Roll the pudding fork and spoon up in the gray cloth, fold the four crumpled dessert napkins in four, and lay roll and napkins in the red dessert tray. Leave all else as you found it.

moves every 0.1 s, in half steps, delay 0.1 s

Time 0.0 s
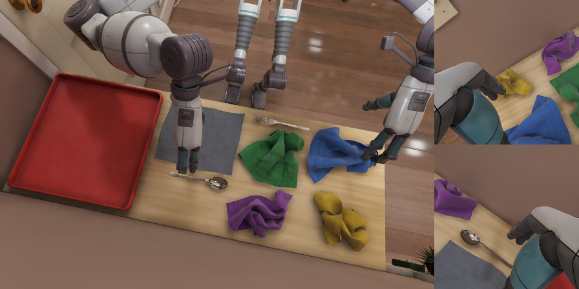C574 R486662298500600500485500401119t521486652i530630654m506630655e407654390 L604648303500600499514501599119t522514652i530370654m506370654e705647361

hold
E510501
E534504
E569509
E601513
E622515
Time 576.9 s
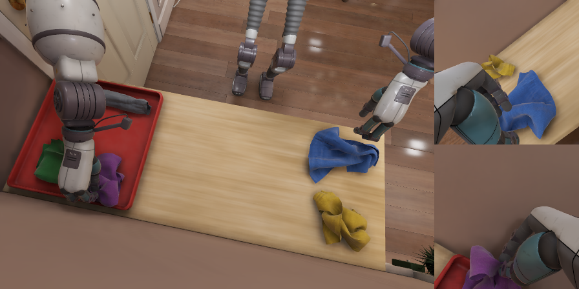C574 R419667266488595472479470407000t521552653i529569654m503561654e415596416 L612664317500600500531500595038t521471653i530413654m506413655e722578388

R500504500498500501500
hold
hold
hold
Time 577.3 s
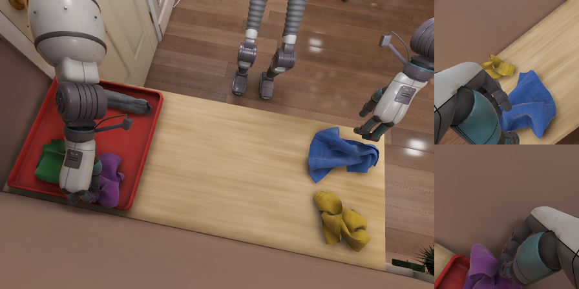C574 R419668266488595471479469407000t521552653i529569654m503561654e415597417 L612664317500600500531500595038t521471653i530413654m506413655e721578388

R501490502502500499500
R502480506506500500500e501478497
R503468508508500499500e501470497
R503466509508500499500
R502466512510500498500
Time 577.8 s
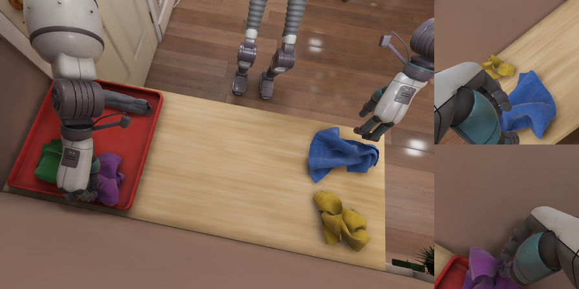C574 R419665267488596474479472406000t521552653i529569654m503561654e415593417 L612664317500600499531500595038t521471653i530413654m506413655e721577388

R502462512510500498500
R503456514510500498500
R503456514512500498500
R503454514512500498500
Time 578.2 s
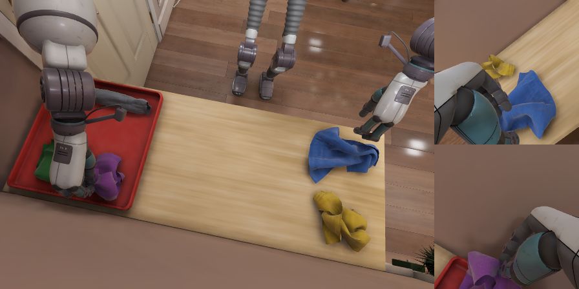C574 R420657270489598481479479405000t521552653i529569654m503561654e415589418 L612664317500600500531500595038t521471653i530413654m506413655e721577387

R504456516512500498500e501472502
R504458516512500498500
R504458516512500498500
R504458518512500498500
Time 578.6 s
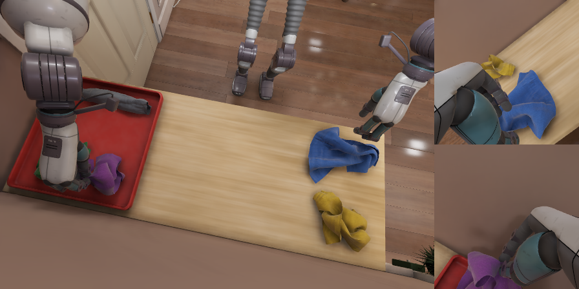C574 R421649273491599488478487403000t521552653i529569654m503561654e415584418 L612664317500600500531500595038t521471653i530413654m506413655e721578388

R502456518512500498500
R503454520514500497500
R504452522514500497500e504474499
R506452523514500497500e503472503
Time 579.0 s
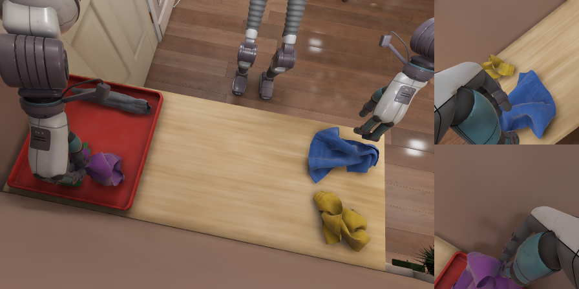C574 R421640277492600497478495403000t521552653i529569654m503561654e415581419 L612664317500600500531500595038t521471653i530413654m506413655e721577388

R506454523513500495500e503474503
R505458526513500495500
R503464526513500495500
R505472526511500496500
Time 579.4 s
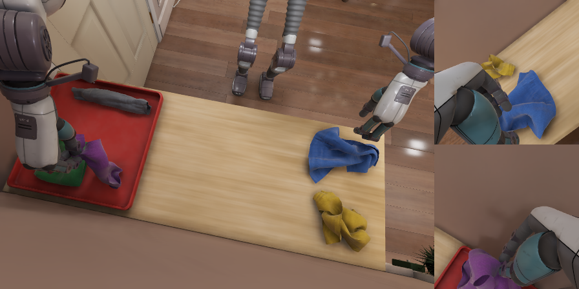C574 R423631283495600505478504403000t521552653i529569654m503561654e415576419 L612664317500600500531500595038t521471653i530413654m506413655e721577388

R506482528509500497500
R507492530508500497500
R505498532506500498500
R506500534504500499500
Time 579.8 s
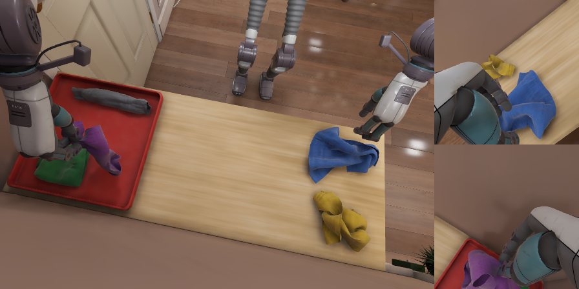C574 R424627289498599512478511403000t521552653i529569654m503561654e415575421 L612664317500600500531500595038t521471653i530413654m506413655e721577388

R509500537504500501500
R507502538506502500500
R509502537e490496525
R509502537504502499500e489498528
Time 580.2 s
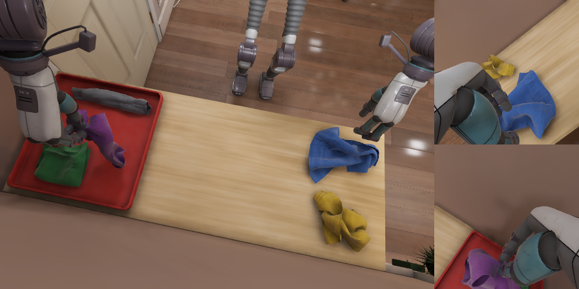C574 R426627297498599515478514404000t521552653i529569654m503561654e412575428 L612664317500600500531500595038t521471653i530413654m506413655e721577388

R507500536504502499500e489496529
R506502534
R507500530504500499500
R505502524
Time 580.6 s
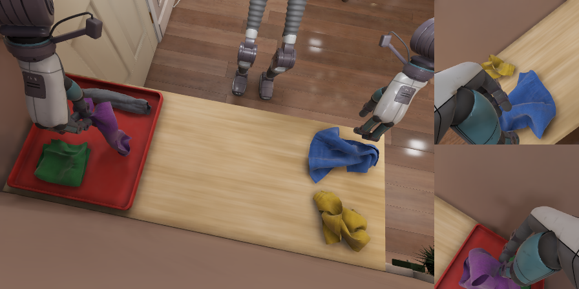C574 R427627303499599517477516404000t521552653i529569654m503561654e410575432 L612664317500600500531500595038t521471653i530413654m506413655e721577388

R504500518502502499500
R502500510502502499500
R501500504
hold
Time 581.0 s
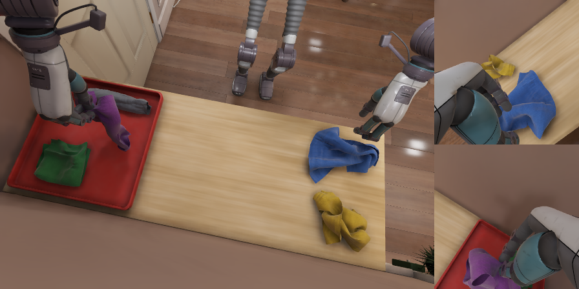C574 R428627307499598518476517404000t521552653i529569654m503561654e409575435 L612664317500600500531500595038t521471653i530413654m506413655e721577388

hold
hold
hold
hold
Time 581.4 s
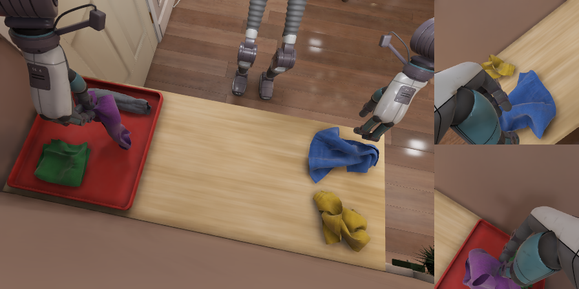C574 R428627307499598518476518405000t521552653i529569654m503561654e409575435 L612664317500600500531500595038t521471653i530413654m506413655e721577387

hold
hold
hold
hold
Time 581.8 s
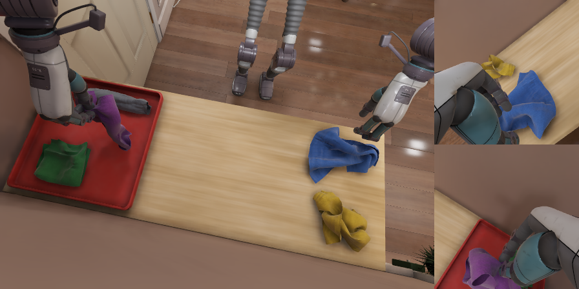C574 R428627307499598518476518405000t521552653i529569654m503561654e409575435 L612664317500600500531500595038t521471653i530413654m506413655e721577387

hold
hold
hold
hold
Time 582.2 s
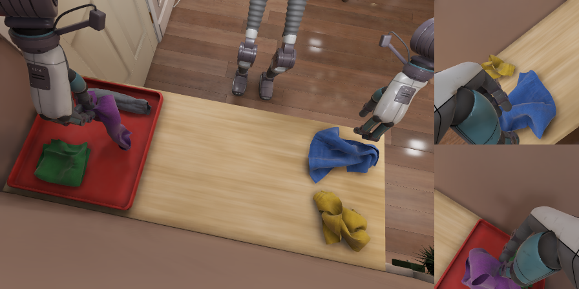C574 R428627307499598518476518405000t521552653i529569654m503561654e409575435 L612664317500600500531500595038t521471653i530413654m506413655e721577387

hold
hold
hold
R499502498502492499500
R499504496502484499500
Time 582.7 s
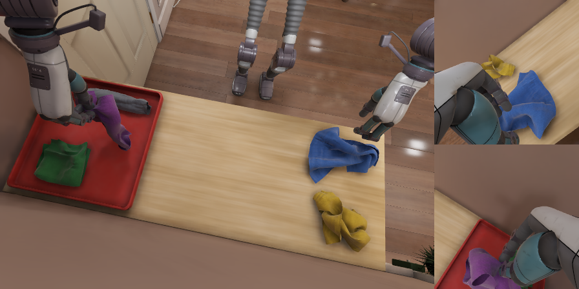C574 R428627307499598518476518404000t521552653i529569654m503561654e409575435 L612664317500600500531500595038t521471653i530413654m506413655e721577387

R500506494504478501500
R500508494504476501500
R499508492504474501500
R499510492504472499500
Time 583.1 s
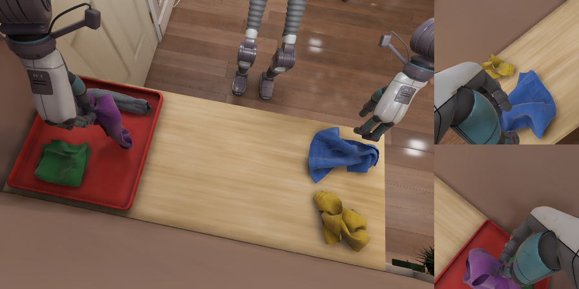C574 R428629307496598521491521403000t521552653i529569654m503561654e410576433 L612664317500600500531500595038t521471653i530413654m506413655e721577388

R498508490504472499500
R498510490504476499500
R498510488504482499500e508494482
R498512488502488499500e508494480
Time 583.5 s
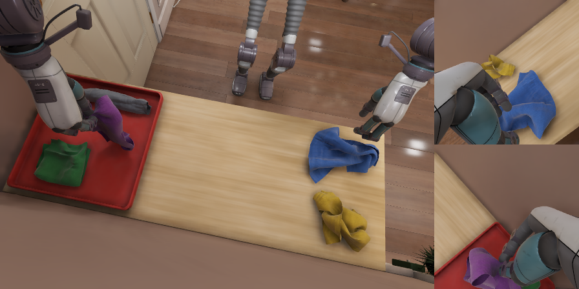C574 R427630305493597523509523403000t521552653i529569654m503561654e411577430 L612664317500600500531500595038t521471653i530413654m506413655e721577387

R498512484502492499500
R496514478500496500500
R493514470498498501500
R491516465
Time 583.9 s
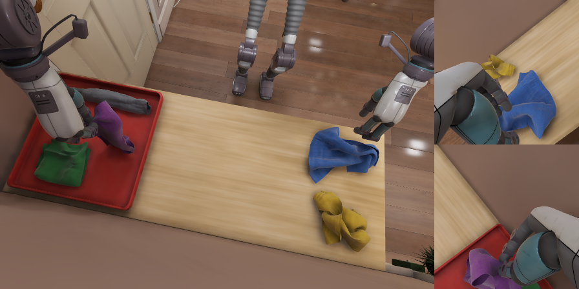C574 R427633301492597523514524404000t521552653i529569654m503561654e412577426 L612664317500600500531500595038t521471653i530413654m506413655e721577388

R492518460498498501500
R491520459496498499500
R492520460
R490520461496500499500
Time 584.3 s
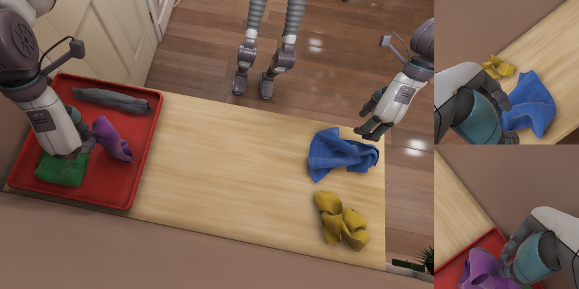C574 R425637293492597521515522404000t521552653i529569654m503561654e415578419 L612664317500600500531500595038t521471653i530413654m506413655e721577387

R493518462494502500500
R493522464491504499500e509508484
R491522465487508500500e504508492
R491522465483512500500e501508497
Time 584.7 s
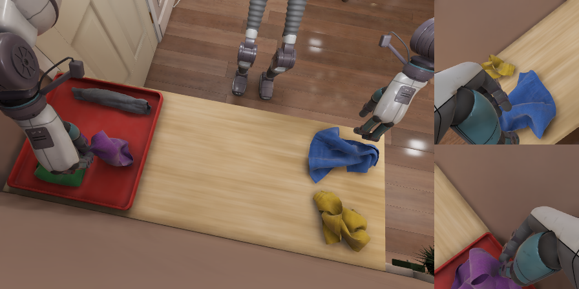C574 R423641285493598517514518403000t521552653i529569654m503561654e418581414 L612664317500600500531500595038t521471653i530413654m506413655e721577387

R491522465480514499500
R492522467480514499500
R492524471483514500500
R493522475483512500500
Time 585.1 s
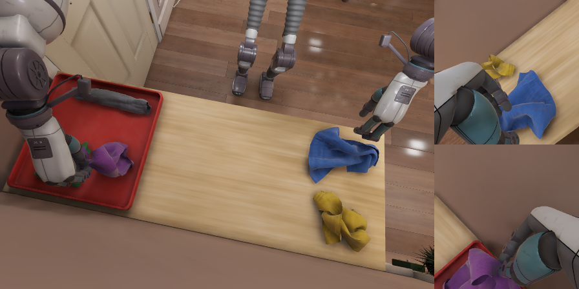C574 R422645278494600506504506400000t521552653i529569654m503561654e418583413 L612664317500600500531500595038t521471653i530413654m506413655e721577388

R494524477485512499500
R494524479485510499500
R497524480485510501500
R496526482487512500500
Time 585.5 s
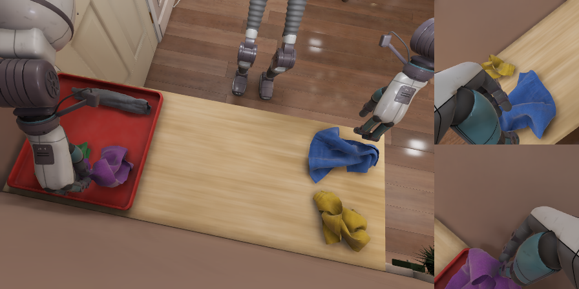C574 R420650272495600496496496400000t521552653i529569654m503561654e417586414 L612664317500600500531500595038t521471653i530413654m506413655e721577388

R496528482488512502500
R496528482488510502500e501504497
R496526484488510502500
R496522484488510502500
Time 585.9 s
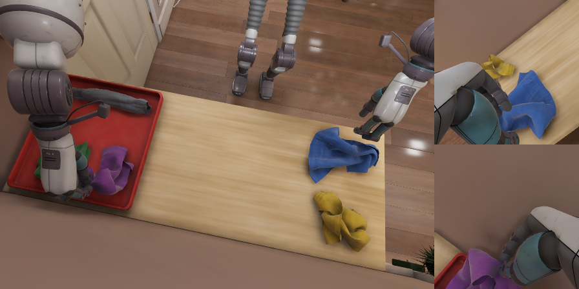C574 R419655268493599489489488401000t521552653i529569654m503561654e417588413 L612664317500600500531500595038t521471653i530413654m506413655e721577388

R497522486490510502500
R498520488492508501500
R499516492492506501500
R499512492494504502500
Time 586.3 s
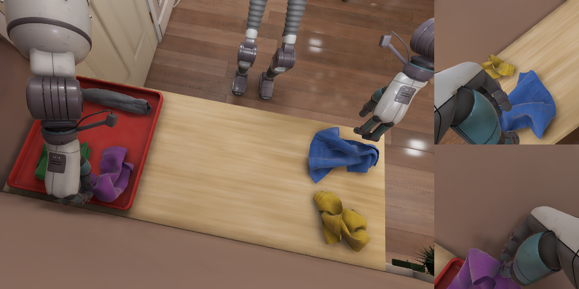C574 R419660266492598483483482403000t521552653i529569654m503561654e418589413 L612664317500600500531500595038t521471653i530413654m506413655e721577387

hold
R499502498498502501500
hold
hold
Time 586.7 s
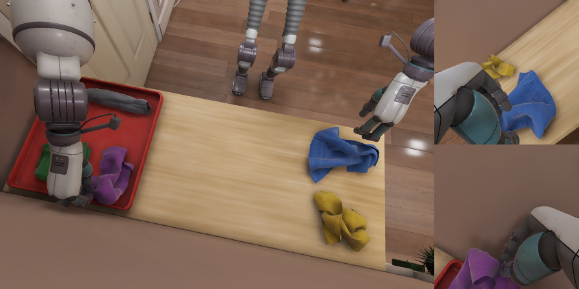C574 R419661265491598481481479404000t521552653i529569654m503561654e418590412 L612664317500600500531500595038t521471653i530413654m506413655e721577387

hold
R501504502
R500510506
R501514508500502500500
R501514508
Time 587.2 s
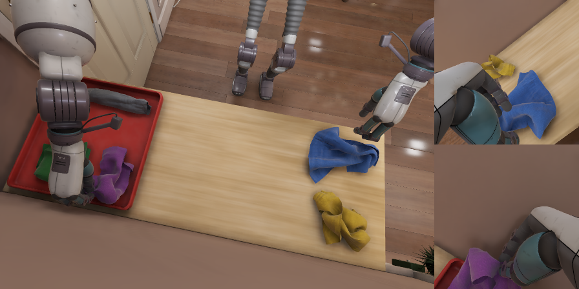C574 R419662265491598481481479404000t521552653i529569654m503561654e417591413 L612664317500600500531500595038t521471653i530413654m506413655e721577387

R502514510500502500500
R502516512502502499500
R502516512
R500516513500502500500
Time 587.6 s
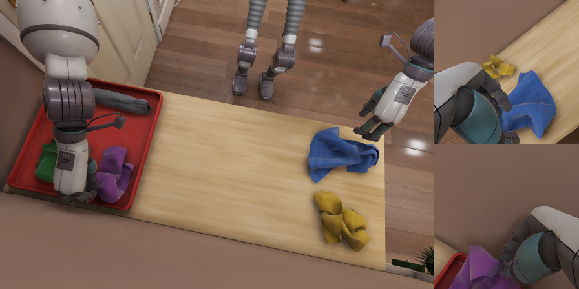C574 R419665267491598481479480404000t521552653i529569654m503561654e417592414 L612664317500600500531500595038t521471653i530413654m506413655e721577387

R501516515
R502518518502500499500e494496513
R506518521
R505518524504500499500
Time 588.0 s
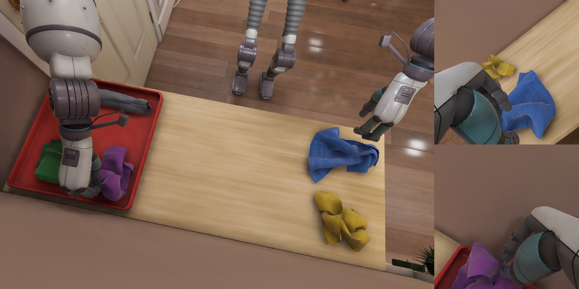C574 R419669271491598482479480404000t521552653i529569654m503561654e416593416 L612664317500600500531500595038t521471653i530413654m506413655e721577388

R507518525504500499500
R505518526504500499500
R504518528504500499500
R506516528506500498500
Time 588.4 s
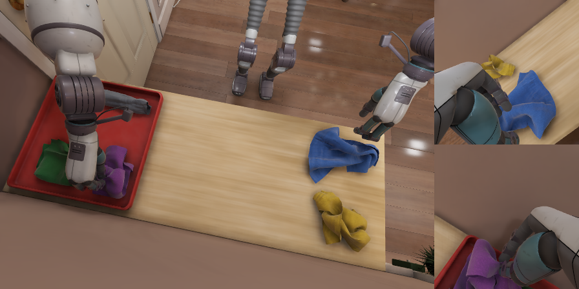C574 R421672276491598484479482404000t521552653i529569654m503561654e414593419 L612664317500600500531500595038t521471653i530413654m506413655e721577388

R505514526
R506512521504500501500
R504512518504500501500
R505510513
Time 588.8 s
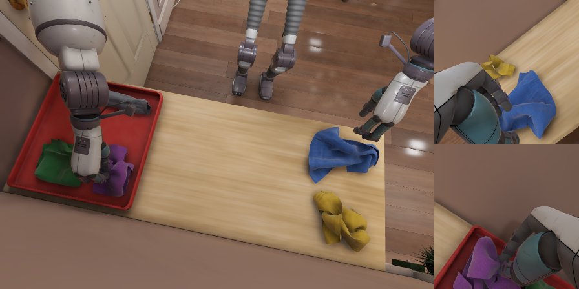C574 R422675281492599487478485403000t521552653i529569654m503561654e412594423 L612664317500600500531500595038t521471653i530413654m506413655e721577388

hold
hold
R500500500
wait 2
R499500504502500499500
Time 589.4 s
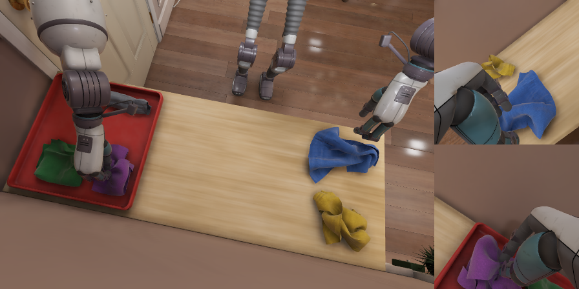C574 R422676282492599488479486403000t521552653i529569654m503561654e412594423 L612664317500600500531500595038t521471653i530413654m506413655e721577388

R502500510504500499500
R503500514506500498500
R503500514508500497500
R503500514508500497500
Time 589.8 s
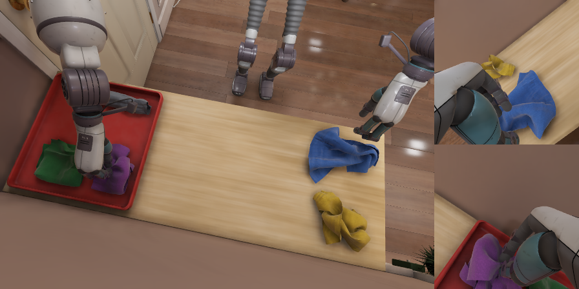C574 R422676284493599490478489403000t521552653i529569654m503561654e412594424 L612664317500600500531500595038t521471653i530413654m506413655e721577388

R503502514507500495500
R502502512505500496500e499490503
R502502510506500498500
R502502506506500498500
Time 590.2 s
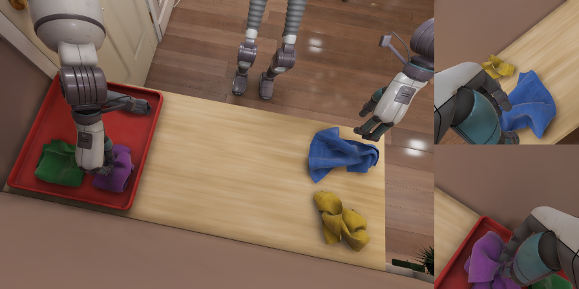C574 R423677287495600495478494403000t521552653i529569654m503561654e411593425 L612664317500600500531500595038t521471653i530413654m506413655e721577388

R501508504
R499514503503500497500
R499520503503500497500
R499522503503500497500
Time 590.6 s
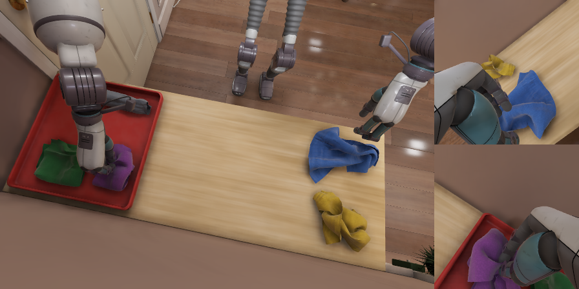C574 R423678288497600497478497402000t521552653i529569654m503561654e412593424 L612664317500600500531500595038t521471653i530413654m506413655e721577388

R501522502503500497500
R500520500503500497500
R500520500
R500518500501500497500
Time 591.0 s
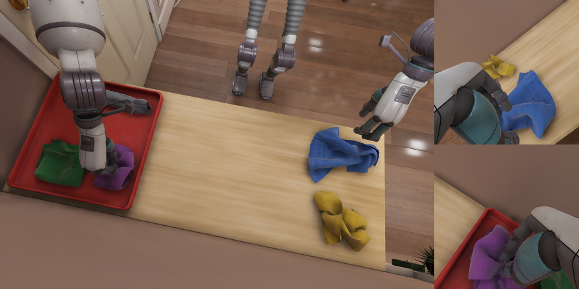C574 R423683288499600500478499402000t521552653i529569654m503561654e412594423 L612664317500600500531500595038t521471653i530413654m506413655e721577388

R501514502
R500508500
hold
hold
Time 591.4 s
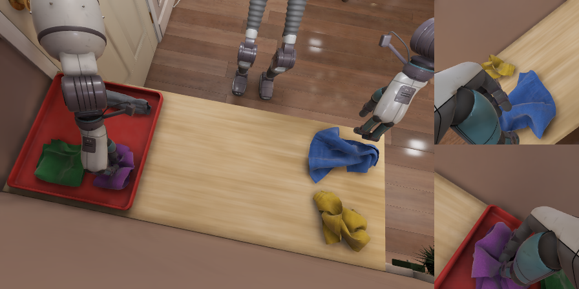C574 R423685289500600500478500402000t521552653i529569654m503561654e412595423 L612664317500600500531500595038t521471653i530413654m506413655e721577388

R500500500
hold
Rt504529486i500482492m503493495
Rt502508495i500498497m502506499
Rt500482500i500515500m501518501
Rt500473501i500521501m501523501
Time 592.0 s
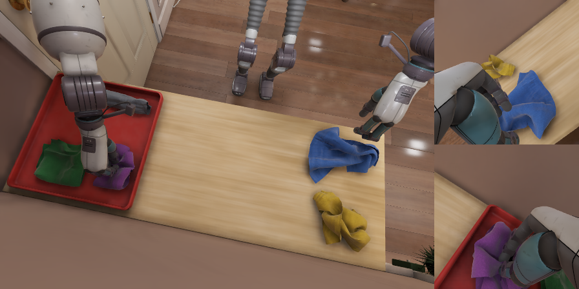C574 R423685289500600500478500402000t522552651i530572653m505567653e412595423 L612664317500600500531500595038t521471653i530413654m506413655e721577388

Rt500468501i500523501m501521500
Rt500483501i500515501m501516500
Rt500495500i500506500
Ri500499500
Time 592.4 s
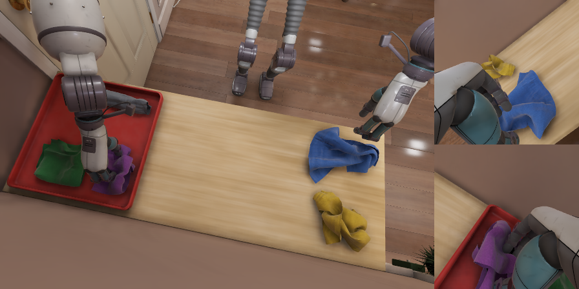C574 R423685289500600500478500402048t521523653i530594654m506589654e412595423 L612664317500600500531500595038t521471653i530413654m506413655e721577388

Ri500497500m500501500
hold
hold
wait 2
R500492500
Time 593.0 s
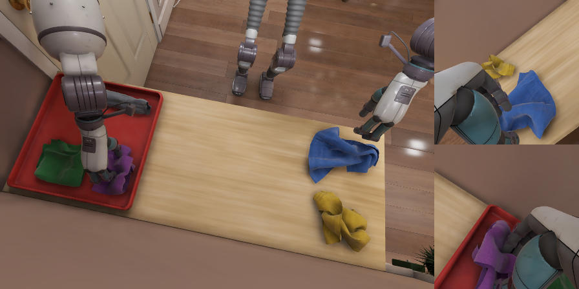C574 R423685289500600500478500402046t522525653i530592654m506591654e412595423 L612664317500600500531500595038t521471653i530413654m506413655e721577388

R500484500
R500476500
R500472500
R500470500e499482503
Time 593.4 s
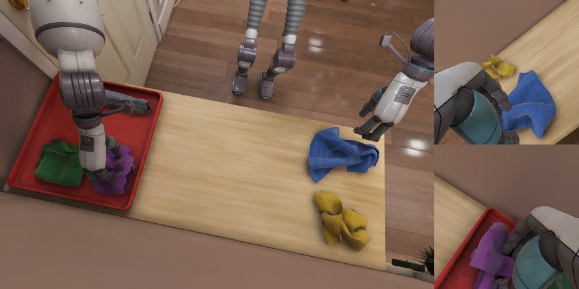C574 R423682289500600500478500402046t522525653i530592654m506591654e412595423 L612664317500600500531500595038t521471653i530413654m506413655e721577388

R498468501e499480503
R499466503502500499500e498488505
R498464505e496490508
R495460510504500499500
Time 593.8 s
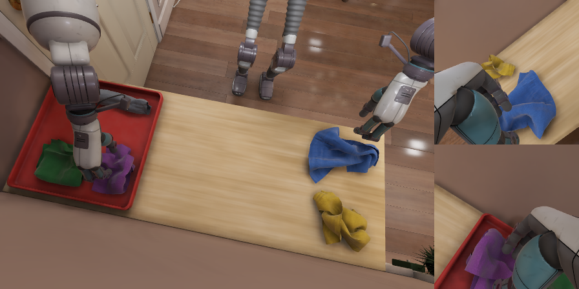C574 R423675289500600500478500402046t522525653i530592654m506591654e412592424 L612664317500600500531500595038t521471653i530413654m506413655e721577388

R495456515506500498500
R494454517508500499500
R494456517508500499500
R492456518506500498500
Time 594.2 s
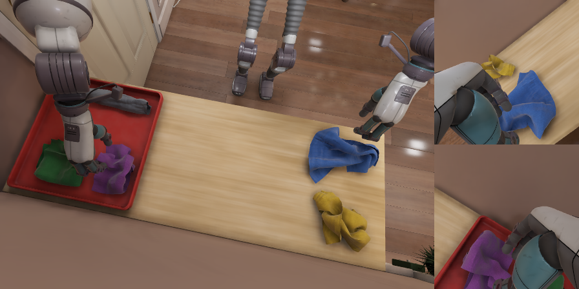C574 R422666292501600504478504403046t522525653i530592654m506591654e411589427 L612664317500600500531500595038t521471653i530413654m506413655e721577388

R492464518506500498500
R493470515506500500500
R497476510
R500486506
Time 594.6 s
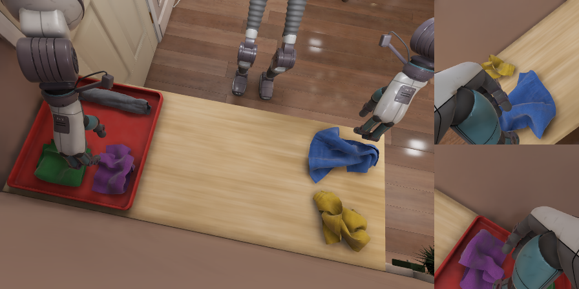C574 R421659296502600508478508403046t522525653i530592654m506591654e410587430 L612664317500600500531500595038t521471653i530413654m506413655e721577388

R499496503502500499500
R500500500
hold
hold
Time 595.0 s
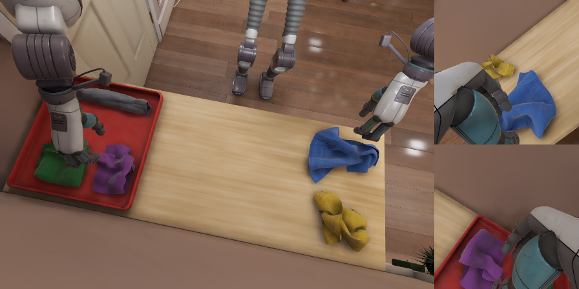C574 R421658296502600509478509403046t522525653i530592654m506591654e409587430 L612664317500600500531500595038t521471653i530413654m506413655e721577388

R506498500499500496500t500504500i500497500m500497500 L494508500500506500500t500497500i500503500m500503500
R513494502498500494500i500498500m500499500e499494503 L489516498500512500500t500495500i500502500m500502500
R520492503497500491500t501514497i500492498m500496499 L483524495500516500500t501486498i500507499m500504499
R524488502498498488500t500501500i500498500m500498500 L482528496502518499500t500499500i500501500m500501500
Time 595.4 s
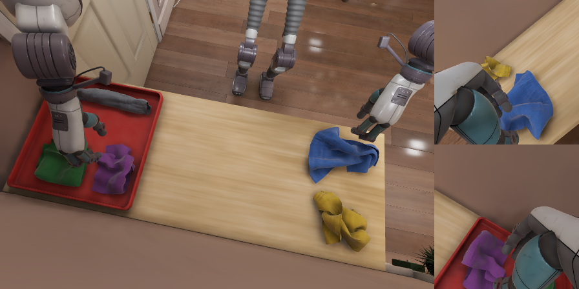C574 R422657296504600508478509403041t522528653i529589654m506590654e409586430 L610666316500600500536500593032t521468653i530415654m506415655e721577387

R527488503497498486500t500505499i500497500 L480532497503518501500
R529486502496498484500t501512497i500492499m500495499 L479530495501518502500
R532488505496498484500t500499500i500501500m500500501 L482530498500516500500e496520489
R534486505496498482500t499494502e496502512 L487530498500512500500e499530492
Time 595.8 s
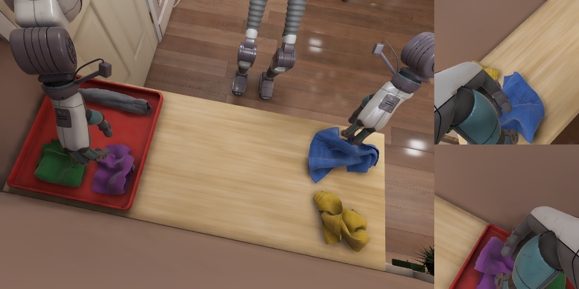C574 R428655297514599506480508402025t522538651i529582653m506586653e409586432 L606672316500600501547499588031t521467653i530416654m506416655e718579383

R536484506496498482500t499489502m500502501 L494530500t500501500
R537480503494498483500i500502501 L497526499499504503500
R537488503496498482500t500498500 L499530503
R536488504496498482500 L498528501500504500500
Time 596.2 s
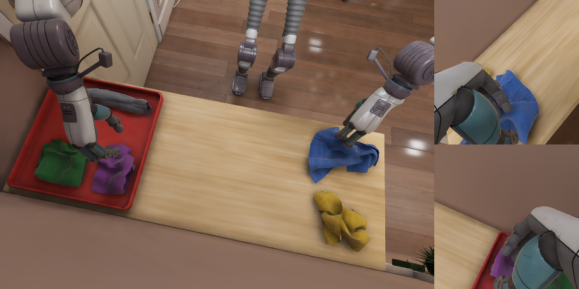C574 R436652298525597503483507402038t521529653i529588654m506587655e408587435 L605678316500600500552500586032t521468653i530416654m506416655e718584382

R533486503496500482500 L497528499
R531486504496500484500 L497526499500502500500
R529488502496498484500 L498526501
R527490503495498487500 L498522501
